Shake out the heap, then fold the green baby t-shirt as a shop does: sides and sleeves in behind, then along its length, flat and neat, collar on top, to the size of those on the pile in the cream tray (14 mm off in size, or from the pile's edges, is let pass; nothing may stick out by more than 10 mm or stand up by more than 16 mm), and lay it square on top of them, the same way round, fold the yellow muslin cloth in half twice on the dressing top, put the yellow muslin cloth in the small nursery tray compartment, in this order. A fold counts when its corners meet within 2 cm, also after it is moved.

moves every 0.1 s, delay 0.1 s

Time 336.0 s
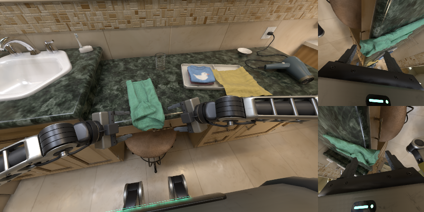C550 R515596312442573535528559424080e616542279 L470596305551565556488441580080e384570233 E492550

Le517524485
Le520525485
Le523526485
Le526526485
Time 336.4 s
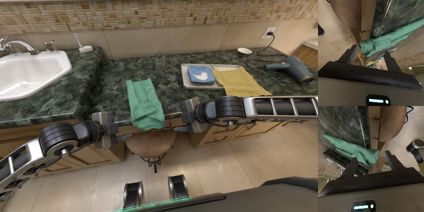C550 R515596312442573535528559424080e616542278 L470596305551565556488441580080e392580226 E492550

Le529526485
Le533525486
R500501499501500500503 L500501500502500501503e532522485
R499503498505499502500 L501503498507500501500e520511479
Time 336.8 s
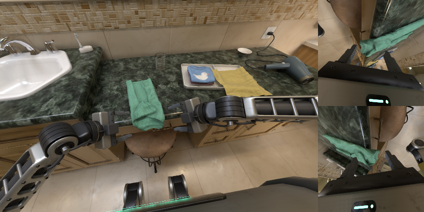C550 R515596312442573535528559424082e616543278 L470596305551565557488440579081e405591220 E492550

R498505497509499504504 L501505497511501502504
R498504496510499504500e506515485 L501504497512501502500
R498503496510499504500e504520482 L501503497510500502500
R499503497509499504504e504524477 L501503497509500502504
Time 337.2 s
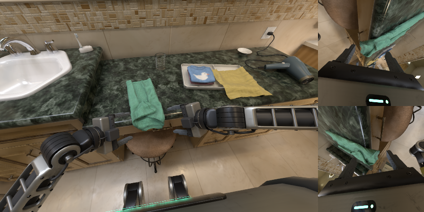C550 R514598310438566543526569432087e618549273 L471598304550557565490429570087e407590210 E492550

R496501497508499503500e501531474 L501503498508500501500
R496501498507499502500e498534470 L501502498507500501500
R501502499506500502500e497533465 L500502498506500501500
R503503499505501502500e496529465 L500501499505500502500
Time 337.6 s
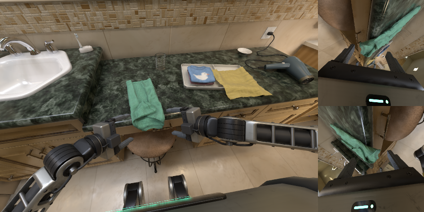C550 R513599310434558549524577441091e618562260 L471599303549550571492421561091e408589204 E492550

R501502499505501502500e494525469 L500501499505500502500e506500491
R500501499506500502503e491524468 L501501499506500501503
R500502498509500502500e485531453 L500503498509500502500e512500481
R500503498512501503505e477534441 L501503497512500503506e517499475
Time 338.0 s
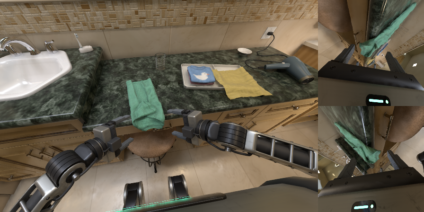C550 R513599309433551554521583448094e614573245 L471599303548545575494416554094e411589199 E492550

R501504498515501504500e475527440 L501503496514500504500e519497474
R501504498516501504500e477517449 L500503497515499505503e517497476
R500504497515502503500e480511460 L500503497514499505500e516497480
R500503497513502503504e484507470 L500503497513499504500
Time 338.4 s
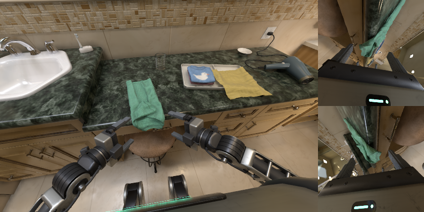C550 R514601308432535564516593466098e604582223 L471601301545532584500407536100e418588189 E492550

R499503498512501503500 L500503498511499503500e511497488
R499503499511501502500 L501504498510499503500
R498504498508501502500 L501504499508499503500
R497505498506500502500 L501505499506499502503
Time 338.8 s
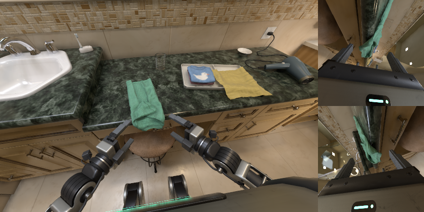C550 R513602307432521570512598483102e599583216 L472603300542520589504402520100e421587185 E492550

R496505500504500501500 L502505501504500501500
R494505503503500501500 L505505504502500501500
R490506505 L507505507502500501500e511508505
R488506506501500500500 L509506510e514509507
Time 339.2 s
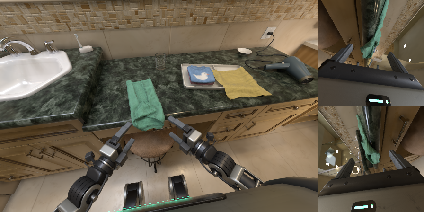C550 R511604308432515571510599489102e597586216 L473605301541516590506401515103e424589186 E492550

R487505506501500500500 L509505511501500500500e512509509
R488505506 L509504510501500500500e510508509
R490503507e487510503 L507503510e509507508
R491502507500500500500 L506502509e509506508
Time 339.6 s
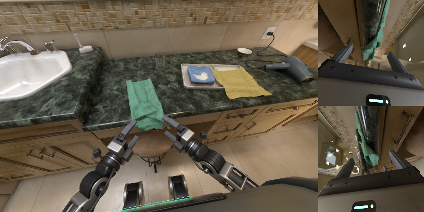C550 R506607311432514572510599490102e591590218 L477607306541514590506401513103e428592190 E492550

R492501507 L505501509e508506507
R493502507 L504502509e508505507
R494501507 L503501509
R494501507 L503501508
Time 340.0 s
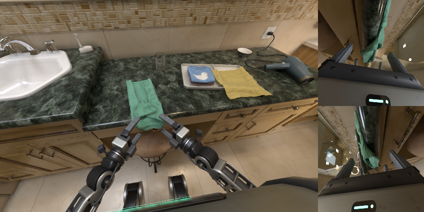C550 R503607314432514572510599490102e587593221 L479607310541514590506401513103e432595193 E492550

R495501506e492505502 L503501507
R496501505e492504501 L503501506
Le506502502
hold
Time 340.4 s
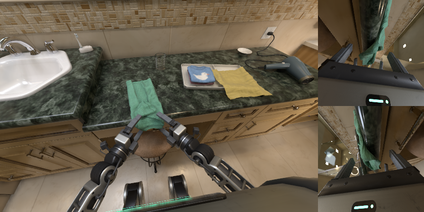C550 R501608316432514572510599490102e584594222 L480608313541514590506401513103e434596195 E492550

L500500500
hold
R500500500500500500490 L500500500500500500489
hold
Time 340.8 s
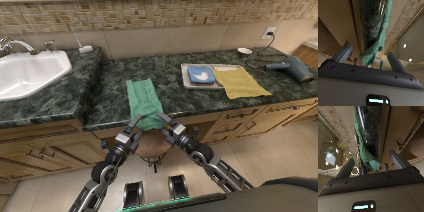C550 R501607316432514572510599490100e584594221 L480608313541514590506401513094e434596195 E492550

hold
L500499500
R500499500500500500490 L500499500500500500490
hold
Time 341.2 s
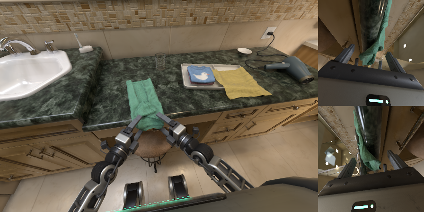C550 R501607316432514572510599490082e584594221 L480607313541514590506401513082e434596195 E492550

Le504500499
R500500500500500500490 L500500500500500500489
Re497500497
R500499500 L499499500
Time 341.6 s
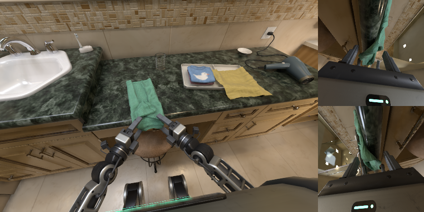C550 R501607316432514572510599490072e584594221 L480607313541514590506401513071e435596195 E492550

hold
L500500500
R500500500500500500490 L500500500500500500490
hold
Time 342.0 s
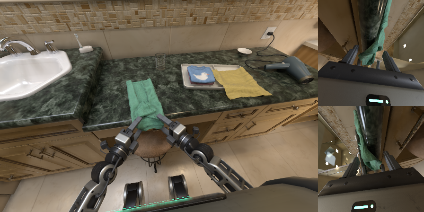C550 R501607316432514572510599490062e584594221 L480607313541514590506401513061e435596195 E492550

R500500500500500500490 L500499500500500500490
R500499500e497501497
Re496501496
hold
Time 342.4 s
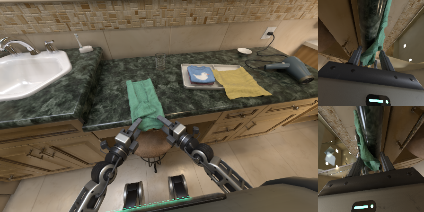C550 R501607316432514572510599490052e583595220 L480607313541514590506401513051e436596194 E492550

hold
R500500500500500500489 L500500500500500500490
L500499500
hold
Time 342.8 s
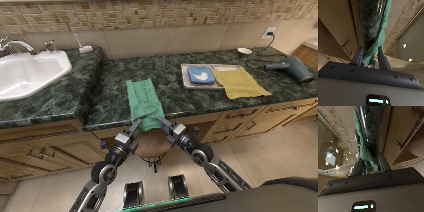C550 R501607316432514572510599490041e582595220 L480607313541514590506401513041e436596194 E492550

hold
R500499500500500500490 L500500500500500500490
hold
hold
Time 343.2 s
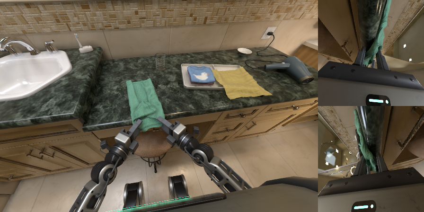C550 R501607316432514572510599490031e582595220 L480607313541514590506401513031e436596194 E492550

L500499500
R500500500500500500490 L500499500500500500489
hold
hold
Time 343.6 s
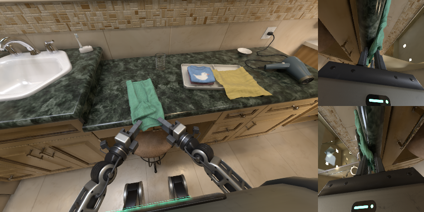C550 R501607316432514572510599490021e582595220 L480607313541514590506401513020e436596194 E492550

R500499500
hold
R500500500
hold
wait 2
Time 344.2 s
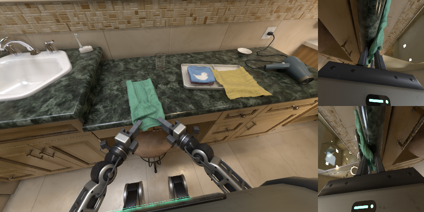C550 R501606316432514572510599490021e582595219 L480607313541514590506401513020e436596194 E492550

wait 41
R500500500500500500490 L500500500500500500490
hold
R500499500500500500497 L500499500
R500499500500500500495
R500501500500500500504
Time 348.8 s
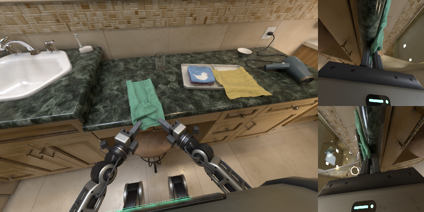C550 R501606316432514572510599490004e582595220 L480606313541514590506401513010e436596194 E492550

R500502500500500500495 L500500500500500500495
L500500500500500500495
L500500500
hold
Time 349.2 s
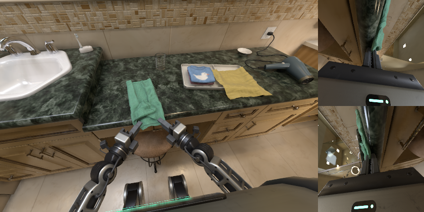C550 R501606316432513572509599491004e582595220 L480606313541514590506401513003e436596194 E492550

hold
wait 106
Le495500502
Le491500503
Le490500504
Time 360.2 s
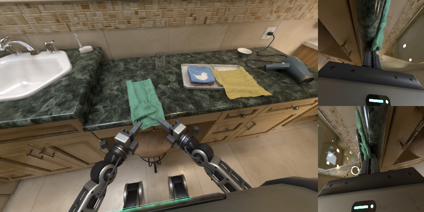C550 R501606316432513572509599491004e583595220 L480606313541514590506401513003e434596195 E492550

R500501499498500499500 L500499500499500499500
R500499499497500499500 L500498499498500499500
R501498498496500499500 L500496498497500499500
R501496497495500498500 L501495498495500499500
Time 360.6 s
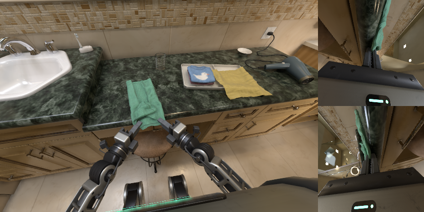C550 R501605316432516571510599487004e580595218 L480605312542516590505401515003e434596195 E492550

R501495497494500498500 L502495497494500499500
R501495497493500498500 L501496497493500498500e509500497
R501496496491500498500 L501496496491500497500e506500499
R501497495489500497500 L501496495489500497500e505501501
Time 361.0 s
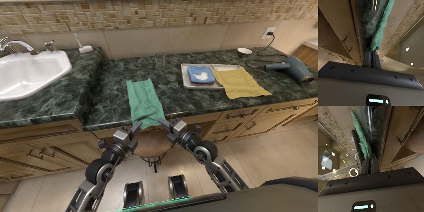C550 R501603314432526569513596477004e574595214 L481603311542524587502403526003e438596194 E492550

R501497494487500496500 L502497494487500497500e504502503
R502497494486500496500 L502497494486500496500e501503506
R502497494486500496500 L502497493486500496500e501503507
R502497493486500496500 L502497493486500496500e505504508
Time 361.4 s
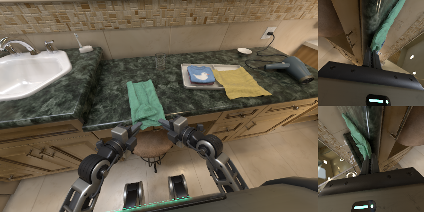C550 R502602312434543562519589459004e566597214 L481602308544539581497410544003e439597195 E492550

R502496493486500496500 L502496493486500496500e509504510
R502495493485500496500 L502495493486500496500e509505512
R502494492485500496500 L502494493485500496500
R503494491485500495500 L503494492485500496500e506506518
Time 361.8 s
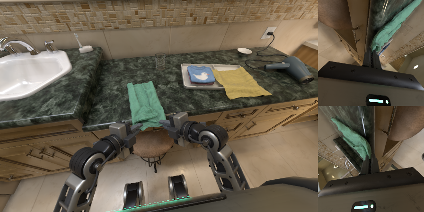C550 R503599308437558552523577441004e561600220 L482600305546553571492422562003e443599200 E492550

R503493491484500495500 L503493491485500496500e501506521
R502493491484500496500 L503492491485501496500e502506524
R502492492485500496500e496504535 L502492492485501496500
R502492493485499495500e504502541 L502491494485500496500
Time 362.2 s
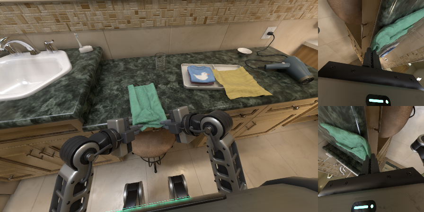C550 R504596305441572537527561425004e556602232 L483596301550564558488438578003e445601210 E492550

R502491495486499496500e505500543 L502491495486500496500e505503529
R500490497487500496500e502498541 L501490496487500496500e497503532
R500489497487500496500e500496540 L500489497487500497500e490502534
R500488498487500497500e508492542 L501488498488500497500e488499535
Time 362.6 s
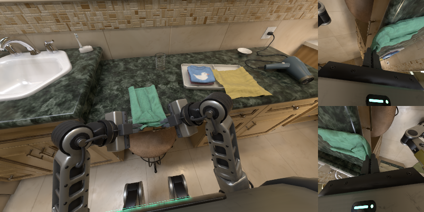C550 R504592303446581522531543415004e558601250 L484592300554571545485456588003e444602223 E492550

R500489498489500497500e522488543 L501489498489501497500e490498531
R501490498491500498500e526486539 L501490498491500497500e494498525
R501493498493500498500e520488527 L500493499493500498500e496498518
Re509494513
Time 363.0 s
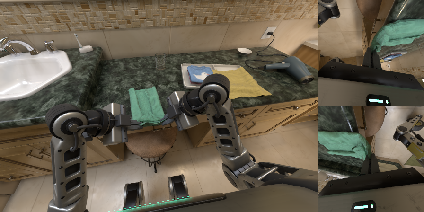C550 R504588302449586511532530410004e566596265 L484588299557575535484469594003e441601234 E492550

R500499500
hold
hold
hold
R499498504499500500500e500497507 L499497504499500500500e497498508
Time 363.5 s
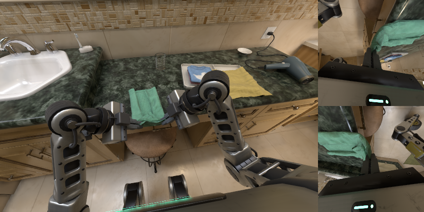C550 R504587302449586510532529410004e567596266 L484588299557575534484470594003e441601234 E492550

R497495509498500500500e501493515 L498495510e492496516
R496493514497500500500e503489521 L496493514498500500500e487494522
R495492516497500499500e505486524 L496492515497500499500e484492524
R495491517497500499500e505484526 L495491517497500499500e482491525
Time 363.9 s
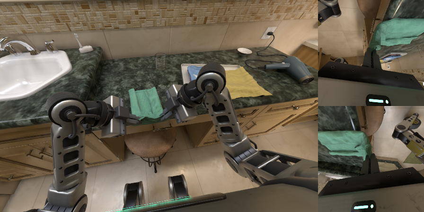C550 R503585307450586507532526409004e568592275 L483585304557576532484472595003e436599243 E492550

R495491518497500499500e505483525 L495490518497500499500e482489525
R495490519497500500500e504482524 L495490519497500499500e482488525
R495490519497500500500e504481523 L495490519497500499500e483487523
R495491518497500499500e505481522 L495491518497500499500e483486521
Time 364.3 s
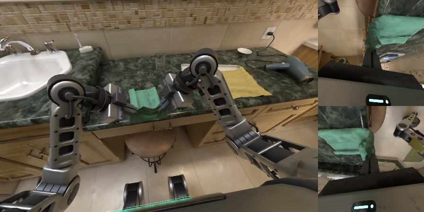C550 R501581315451587503532521408004e570584285 L480581312558576528483477596003e429594254 E492550

R495491517497500499500e504481520 L495492517497500499500e483485519
R496492515497500499500e505481518 L495492515497500499500e483485517
R496492514497500500500e505481516 L496492515498500499500e484485516
R496492514497500500500e504481515 L496492514498500499500e484484515
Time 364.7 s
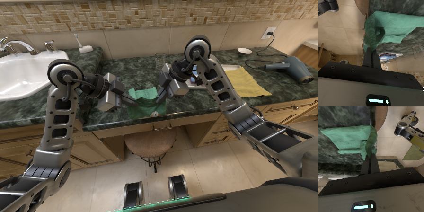C550 R499577322452588499533517407004e572575293 L479577319559577525483481597003e422587261 E492550

R496492514497500499500e503480515 L496492513497500499500e485483514
R496492513498500499500e503480514 L496492513497499499500e487484513
R496493513498500499500e503480513 L496493514497499499500e493487512
R497495514497500499500e502482511 L496495514497500499500
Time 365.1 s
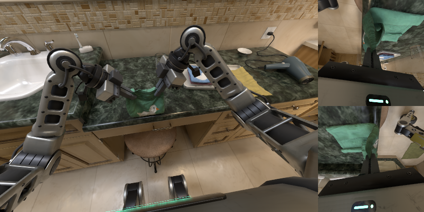C550 R497574328453588496533513407004e573567299 L477574325560577522482486597003e416581267 E492550

R496497515497500500500e501482510 L496497515
R496500516497500500500e500482510 L496499516498500499500
R496501517497500499500 L496501517497500499500
R495503518497500499500 L495503518497500499500
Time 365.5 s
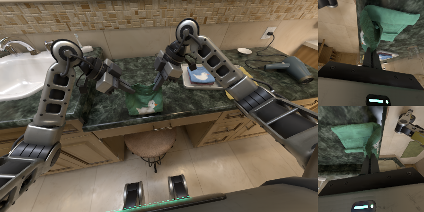C550 R495573335454588491533508406004e573560303 L475573332561577519483490598003e417577271 E492550

R494505518497500499500 L495505519497500500500
R495506519497500499500 L495506519497500500500
R495507519497500499500 L495507519497500499500
R495507518 L495508518498499499500
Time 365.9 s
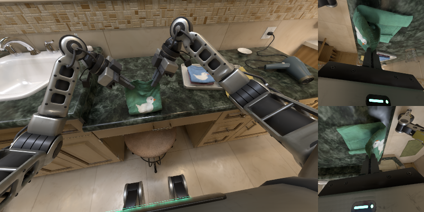C550 R493576343455589487534503406004e567557306 L473576340562577515483495598003e419574275 E492550

R496508517498501499500 L495508517498499499500
R496510517 L496510517498500500500
R496512517499500500500 L496512517497500500500
R496515516499500500500 L496514516497500499500
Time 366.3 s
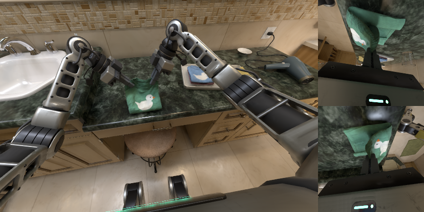C550 R491580350456588485533501406004e561555308 L471580347562577512483499598003e420571279 E492550

R496517515499500499500 L496517515498500499500
R496517515499500499500 L496518515498500499500
R497517514499500500500 L496517514498499500500
R497515511499500500500 L497514511498499500500
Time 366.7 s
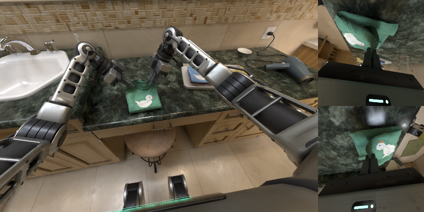C550 R490587357456588483533499406004e556553309 L469588353563577509482503598003e422569281 E492550

R497511509 L498511509
R499506505 L499507505
L499503502500500500500
L500500500
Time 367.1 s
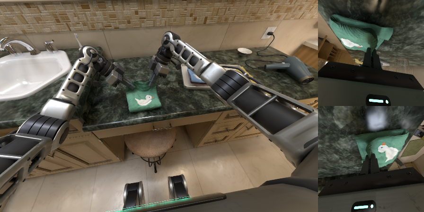C550 R489591359457588483533498406004e553552309 L469591356564577509482504598003e424568282 E492550

R500500500
hold
hold
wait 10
R500504503 L500503503497500499500
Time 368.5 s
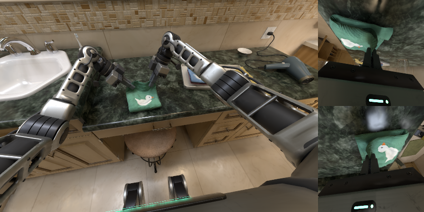C550 R489591359456588483533498406004e553552309 L469591356564577509482503598003e424568282 E492550

R500507505 L500507505495500499500
R500510507 L500509507494500499500
R500511507 L500510507494500499500
R500511506 L500510506495500498500
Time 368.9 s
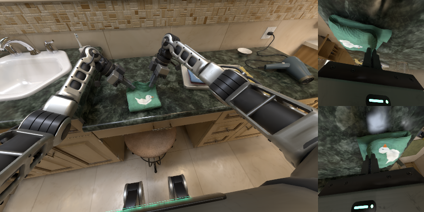C550 R489594361456588483533498406004e550551309 L469594358565576503482511598003e427563286 E492550

R500510505 L500510505495500498500
R500509504 L500509505495500499500
R500508504 L500507504496500499500
L500504502
